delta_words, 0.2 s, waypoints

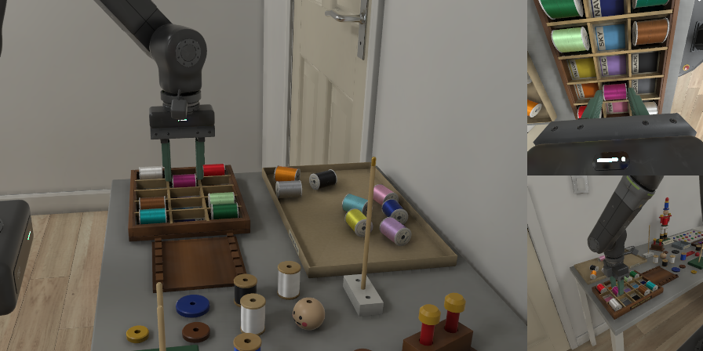R -138 426 1052, 0 100 0, -98 0 -18, 45. Base. Camera 471, 0 38 93, 100 -1 0

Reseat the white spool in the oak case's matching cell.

R left 1 up 11 away 1 B500500500
